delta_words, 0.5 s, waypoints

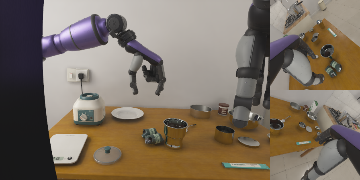R 290 125 382, 0 100 0, 72 0 70, 168, tips 26 -19 216, 37 182 218, 7 183 219, -22 184 213, -49 181 180. L 63 186 776, -1 100 0, -100 -1 0, 51, tips 26 -29 218, 26 -135 220, 11 -76 129, -17 -71 115, -37 -68 105. Camera 439, 1 23 97, 100 -3 0

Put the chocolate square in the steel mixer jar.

done
